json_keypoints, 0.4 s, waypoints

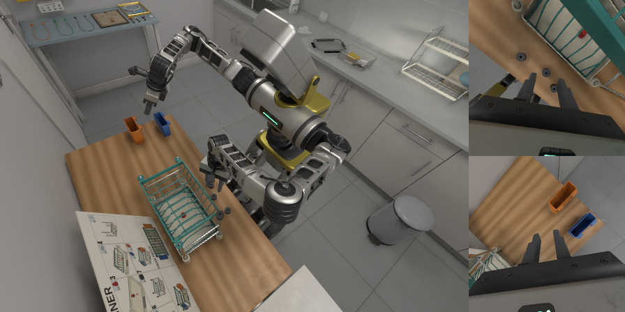R 426 -365 252, 35 -24 -91, -58 -82 0, 26. L 363 10 108, 17 10 -98, 48 -88 -1, 42. Base. Camera 590 359 852, -41 -45 -79, -80 60 7
{"right": {"points": [384.8, -335.8, 360.8, 439.7, -346.1, 252.1, 412.9, -383.9, 252.0]}, "left": {"points": [341.9, -2.3, 225.9, 377.6, -16.8, 108.1, 348.0, 37.3, 108.7]}, "base": [0.0, 0.0, 0.000]}

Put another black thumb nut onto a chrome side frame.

{"right": {"points": [384.7, -335.9, 360.7, 439.6, -346.1, 252.0, 412.9, -384.0, 251.9]}, "left": {"points": [339.2, -6.0, 133.4, 375.8, -20.5, 15.9, 345.5, 33.2, 16.1]}}
